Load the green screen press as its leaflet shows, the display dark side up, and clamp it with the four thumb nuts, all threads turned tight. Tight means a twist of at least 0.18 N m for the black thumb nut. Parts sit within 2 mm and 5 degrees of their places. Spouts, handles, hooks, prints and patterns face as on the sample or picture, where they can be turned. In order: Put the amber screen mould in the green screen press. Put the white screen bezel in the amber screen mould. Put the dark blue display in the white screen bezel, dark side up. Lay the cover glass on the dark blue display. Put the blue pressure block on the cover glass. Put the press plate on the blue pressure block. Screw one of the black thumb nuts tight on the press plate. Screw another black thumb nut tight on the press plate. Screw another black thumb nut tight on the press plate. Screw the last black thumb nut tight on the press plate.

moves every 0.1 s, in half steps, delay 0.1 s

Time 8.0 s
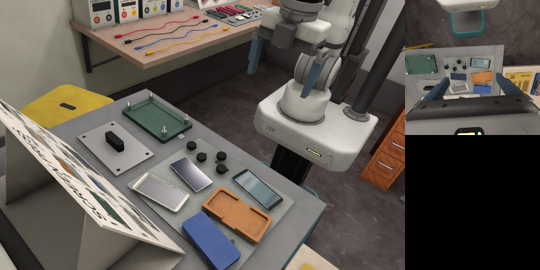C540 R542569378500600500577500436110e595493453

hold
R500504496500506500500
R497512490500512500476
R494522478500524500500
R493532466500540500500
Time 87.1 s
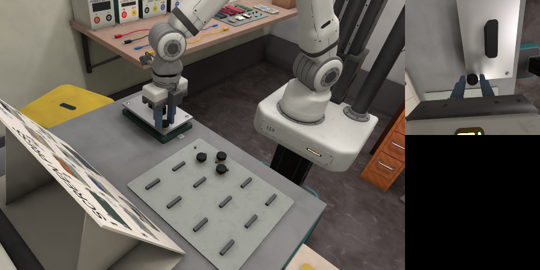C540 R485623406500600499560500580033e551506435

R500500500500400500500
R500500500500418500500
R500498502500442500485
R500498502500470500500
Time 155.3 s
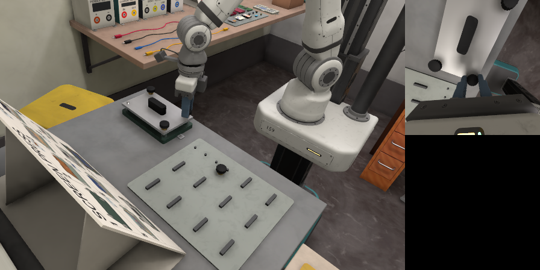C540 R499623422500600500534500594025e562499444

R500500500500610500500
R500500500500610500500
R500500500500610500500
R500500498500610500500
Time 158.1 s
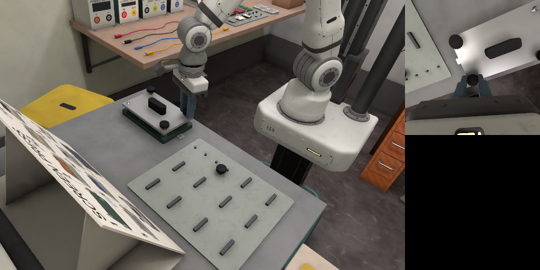C540 R499624422500600500448500585025e562499444

R500500500500502500510
R500500500500500500507
R500500500500480500500
R500500500500456500500
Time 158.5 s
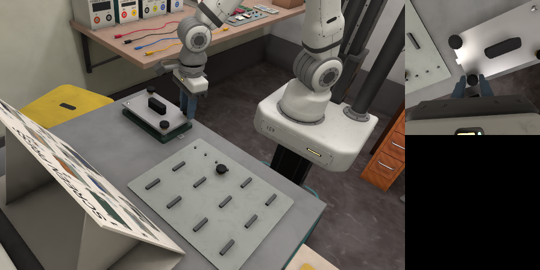C540 R499624422500600500446500584032e562499444

R500500500500428500500
R500500500500408500500
R500500502500400500500
R500498502500396500500
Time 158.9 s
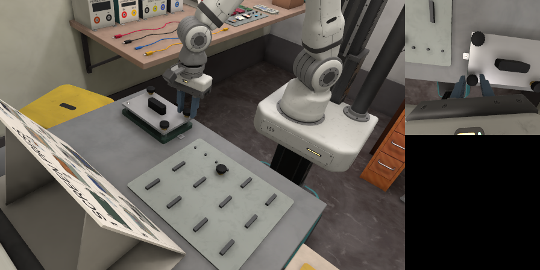C540 R499624422500600500409500541032e562499444

R500498500500396500500
R500500500500396500500
R500500500500396500500
R500500500500396500500
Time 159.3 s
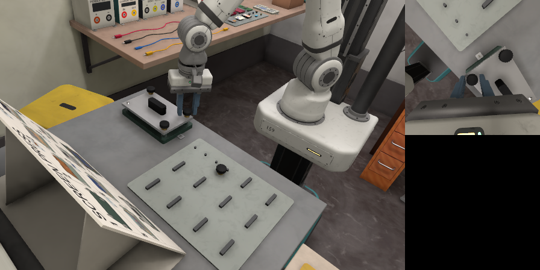C540 R499624422500600500406500465032e562499444

R500500500500398500500
R500500500500398500500
R500500500500396500500
R500500500502396500500
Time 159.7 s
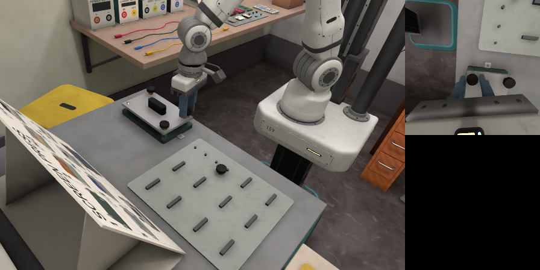C540 R499624422500600499458499409032e562499444

R500500500502396500500
R502500500500396500500
R502498500500396500500
R500498500500398500500
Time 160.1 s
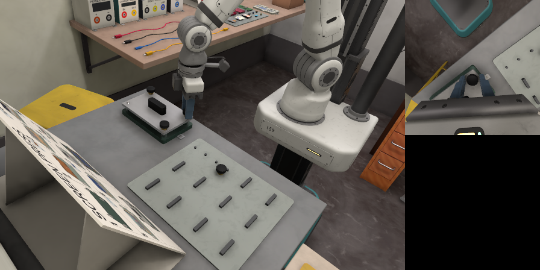C540 R499624422500600500535500406032e562499444

R498500500500398500500
R500500500500396500500
R500500500500396500500
R500500500500396500500
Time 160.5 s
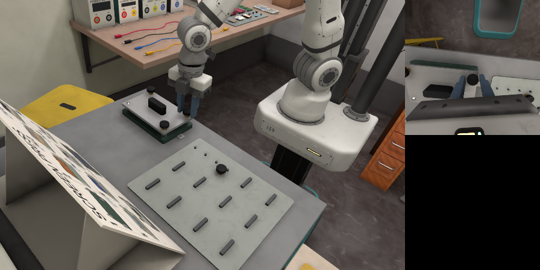C540 R499624422500600499591500458032e562499444

R500500500502396500500
R500500500502396500500
R500500500500398500500
R500500502500398500500
